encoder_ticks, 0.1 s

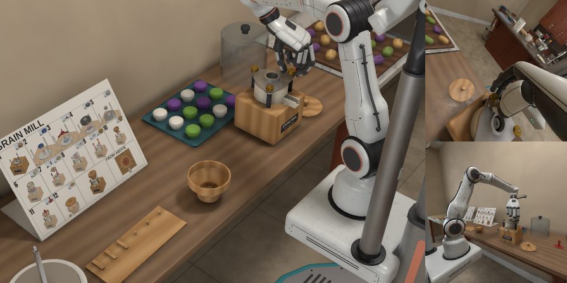R joints 17 18 90 -68 125 95, 474 -237 217, -1 1 -100, -90 -44 1, 26, tips 21 43 176, 34 90 178, 9 91 177, -14 58 93, -31 57 83. Torso joints 456. Base. Camera -419 1211 1275, 50 -59 -63, -76 -65 1
2242,2257,3070,1272,3471,3123,26,21,43,176,34,90,178,9,91,177,-14,58,93,-31,57,83,456,0,0,2048

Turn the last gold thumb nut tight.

2214,2180,3170,1287,3305,3059,26,20,43,176,34,90,178,9,91,177,-14,57,93,-30,56,84,456,0,0,2048
